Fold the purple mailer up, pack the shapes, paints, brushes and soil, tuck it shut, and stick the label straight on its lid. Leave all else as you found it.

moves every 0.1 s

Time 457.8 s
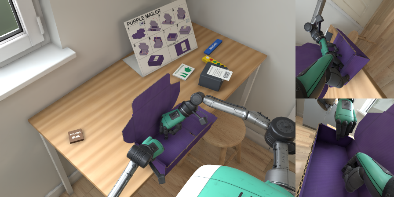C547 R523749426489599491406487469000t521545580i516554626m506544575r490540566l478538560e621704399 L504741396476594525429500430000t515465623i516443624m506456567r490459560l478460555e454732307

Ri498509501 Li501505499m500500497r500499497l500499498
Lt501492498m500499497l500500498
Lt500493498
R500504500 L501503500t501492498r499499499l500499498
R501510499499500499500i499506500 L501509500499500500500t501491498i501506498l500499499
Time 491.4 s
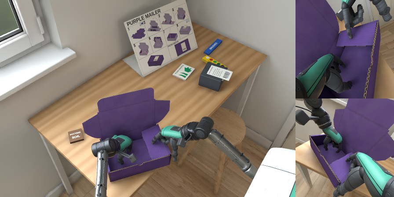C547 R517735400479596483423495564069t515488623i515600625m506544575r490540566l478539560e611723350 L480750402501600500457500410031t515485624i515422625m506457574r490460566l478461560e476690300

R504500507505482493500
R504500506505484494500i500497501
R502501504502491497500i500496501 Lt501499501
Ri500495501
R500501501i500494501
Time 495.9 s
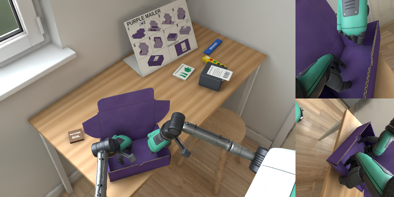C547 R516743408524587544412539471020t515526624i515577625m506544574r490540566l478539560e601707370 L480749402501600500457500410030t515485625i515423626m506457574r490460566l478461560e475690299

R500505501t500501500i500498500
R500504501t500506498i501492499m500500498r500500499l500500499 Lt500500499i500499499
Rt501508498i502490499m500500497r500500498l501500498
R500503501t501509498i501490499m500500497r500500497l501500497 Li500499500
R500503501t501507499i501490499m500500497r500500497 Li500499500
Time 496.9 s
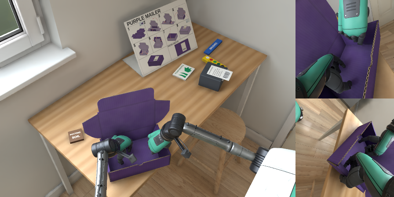C547 R516744408524587544412538471012t515531623i515572625m506544568r490541561l479540555e602707370 L480750402501600500457500410030t515484624i515422625m506457574r490460566l478461560e475690299

R501506501
Rt502514496i503482496m500500499l500501499 Li500499501
Rt502516495i503482495r499501499
R501507502t502517495i503481495m500501498l500500499
Ri503480494r500500499l500500499
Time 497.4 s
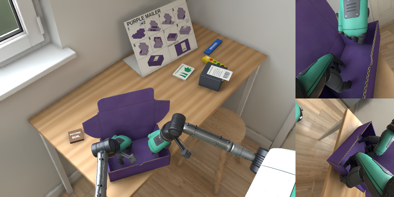C547 R516745408523587544412538471011t515532623i515571625m506544567r490542559l478541554e602707370 L480750402501600500457500410030t515484624i515422626m506457574r490460566l478461560e475690299

R502506501t502519494i503479494r500500499 Lt500501501
hold
Rt502521493i503478494m500500499r500501499l501500499
Rt503521492i503478493 Lt500502500
Rt503522492i503478493m500500499r500501499l500501499
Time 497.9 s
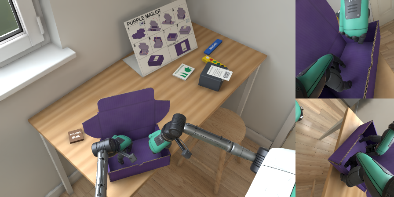C547 R517745408524587544412539472003t515536622i515564624m506544565r490542558l479541553e602707370 L480749402500600499457500410030t515484625i515423626m506457574r490460566l478461560e476690300

Rt504523491i504479492m500500499r500500499 Lt501502500
Rt503524490i503482493 Li501497500
Rt504525489r500500499l500500499
R499501501t504526488i503482493m500501499 Li500496500
Rt504527488r500501499
Ri503481492
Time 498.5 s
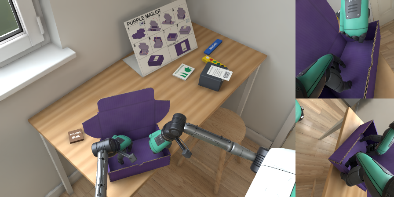C547 R518745409525587544413539471000t515539622i516559623m506546563r490543557l478541551e602707370 L480750402500600499457500410030t515484625i515422625m506457574r490460566l478461560e476690300

Rm500500499
Lt500502500
R498502500t502514495i502490497
R497503499t500500499i500500501m500500501
Rt500499500i500501500
Ri500501500
R498497500499500503500
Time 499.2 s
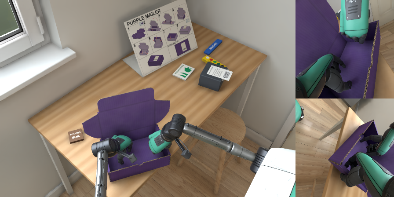C547 R517746408524587544413539471003t515535623i516560623m506545564r490543557l478541551e602707370 L480750402501600499457500410030t515485624i515422625m506457574r490460566l478461560e475690299

R500489500496500510500
R501485501495500515500
R502488502495500516500i500499500
R502493502494500516500t500504499i500498500 Li499496500
R502495502494500517500t500504498i500497499
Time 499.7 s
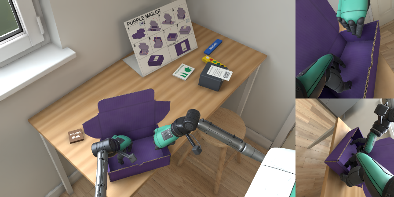C547 R517740408500594535406511469003t516535623i516559623m506546564r490543557l478541551e611710368 L480750402501600499457500410030t515485624i515422625m506457574r490460566l478461560e475690299

R501497502496500513500
R500499501498500506500t500504498
R499500501 Li500496501
Rt500504499
hold
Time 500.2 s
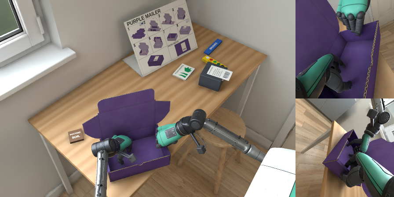C547 R517740408492594532405502469001t516536622i516558623m506546564r490543557l478541551e615711366 L480750402501600500457500410030t515485624i515422625m506457574r490460566l478461560e475690299

R499503500t499499501i499505502m500498510r500497509l501498508 Lt500502500
R499508500t500500501i500503502m500498507r500497507l501498506
R499513501m500499504r500499503l501499503
R500514501i500499500m500501498r500501498l500501498
R499501501500500500500t500504499i500497499m500501498r500500497 L499501501500500500500
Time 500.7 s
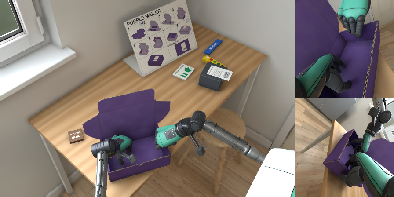C547 R517741408491594533405502469005t515533624i516561624m506545566r490541561l479540556e615712365 L480749402501600500457501410030t515484624i515421626m506457574r490460566l478461560e475690299

Ri500498499m500500499r500500497l500501498 Lt500503501
Rt500507498i500496499m500500498l500501498
Rt500505499r500501498l500501498 Lt500500501i500501499
Ri500498500r500501498l500500498 Li500503499
Rt500503499i500499500m500500499 Lt500499500
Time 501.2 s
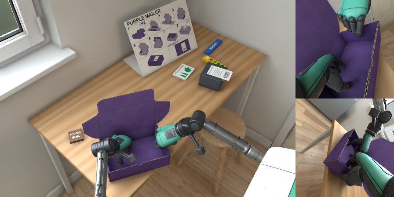C547 R517741409491594533405502469001t515536623i516558624m507545565r490542558l478541553e615712365 L480749403501600500457500410033t515486625i515420625m506457574r490460566l478461560e475690299

R500504500t500502499i500500501m500500501l501500500 L500506500t500499499i500502500
R501510499500500502500r499500501 L501512500
R501514499t500503500i500499500 L501514499499499500500t500498499
R501516499499499500500t500505499i500498499 Lt500496500
Rt501506499i501497499m500499501r500501499 Li501504500l501500499
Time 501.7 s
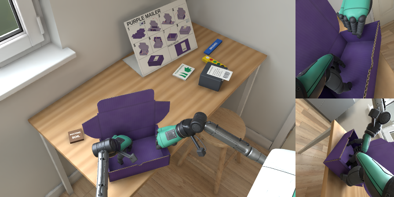C547 R517742409488594533405499469002t515535624i516557624m506546563r490542559l479541553e616712365 L480750403500600500458500409034t514487624i515421625m506457574r490460566l478461560e476690300

Rt501508498i501496499m500499501r500501498l500500499 Lt502491500i501509500m500500497r500500498l501499498
R501513499t501509497i500496498 Lt502487499i502513499r500500497l501500497
Rt501510497i500495498m500499501l500500499 Lm500500497l501500497
Li501511499m500500497r500500497l501500497
Rm500499501r500501499l500501499 Lt501489499i500504499m500500497r500500497
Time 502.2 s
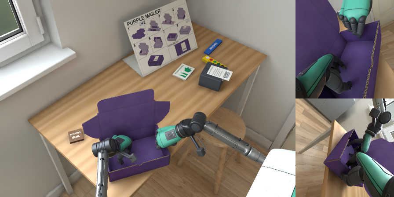C547 R517742408489594533405500469001t515535624i516555623m506546562r490543557l478541552e616712365 L480750403500600500458500409028t514486624i516429625m506457571r490460563l479461556e476690300

Lt501493500i500498500m500500497l500500498
R502510500t503516494i502490496 L498501497t501495500i500497500m500500497r500499498l500499498
R502507500t503520492i502487494 L497483494500498499500t501497501i500496501r500499499l500499499
R502504500t503521492i502486494 L496464493501495499500t501501501i500496501m500499500r500499500l500499500
R501501499 L495453491501492500500m500500504r500500502l500500502
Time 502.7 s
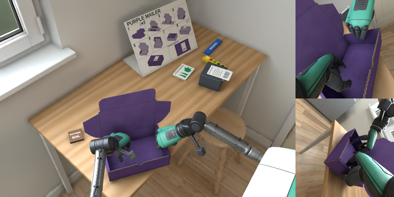C547 R517742409489594533405500469000t514536623i516555623m506546561r490543556l478542551e616712365 L479743401501600500461500408026t515482624i515425625m506456567r490459560l479460554e471689296

R500501500i503486494 L494456489500489500500t500506500i500494500m500500506r500500504l501502503
R499501502500499500500 L492463487499486500500t500511500i500489500m500500506r500500504l501502503
R496501506500497500500 L489474484499483500500t500516500i500485500r500499503l500501503
R494501510499496500500 L486484482500482500500t500514500i500487500r500500502e483493478
R492501513499495500500 L484491481500482499500r500500502
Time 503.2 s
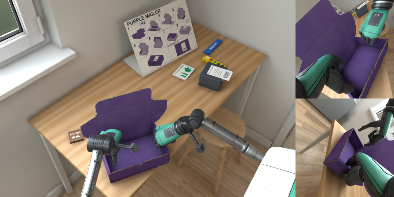C547 R515742411488594532406500465000t515536623i518555624m506546562r490543556l478542551e614711366 L473725392500600501491501400052t515499625i515407626m506456574r490459565l479461559e461685285

R491501513500495500500t501513496i500491497 L483492481499482499500l500499501
R491501512500495500500 L484493480499482500500
R492501512500495500500t502516494i501489495 L483493479499483500500t500501500i500498500
R494502510500495501500t502518493i501486494 L482494475499485500500t500503500i500497500
R495501508500497501500t503520492i502484493 L481494470499486500500
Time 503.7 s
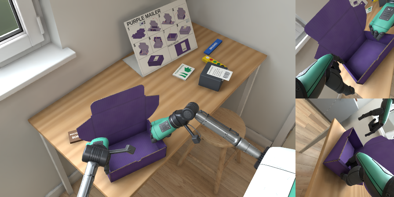C547 R511742417485594531410500456000t515536624i516555623m506546562r490543556l478542551e606708369 L463721380501600500522500402058t515503625i515403625m506456574r490459566l479461559e455684274

R497501505500498500500i502485493 L480494464500488500500
L479494460500490500500
L479495456499492500500
Rt502518493i502487494 L478494455499493500500
Rt502520492i503485493 L478495454499492500500e494485455
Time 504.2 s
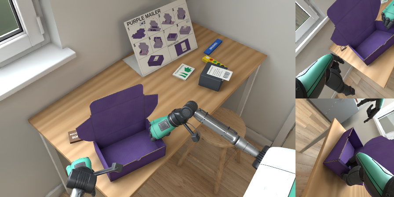C547 R510742418485594530411500455000t515536624i516555623m506546562r490543556l478542551e605707370 L452717358500600501538501408060t515504625i515403625m506456574r490459566l479461559e450681253

L478495454499492499500
L478494454499492499500
L478494455499492500500
L484496467499495500500
L493498484
